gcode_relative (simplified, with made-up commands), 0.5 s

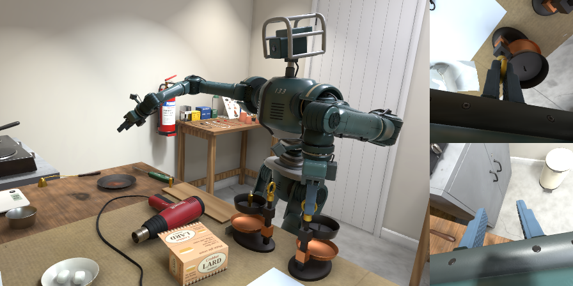R 635 -411 1071, 49 -56 -67, -75 -66 1, 45. L 434 578 1080, 0 0 -100, -74 -67 0, 7. Base. Camera 947 1052 1394, -46 -85 -25, -88 47 5

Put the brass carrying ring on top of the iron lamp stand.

T1 G91 G1 X0.0 Y0.0 Z0.0 A0.0 B0.0 C0.0 S45.2
T2 G91 G1 X0.0 Y-0.4 Z-0.1 A-0.4 B-0.1 C-39.0 S39.6
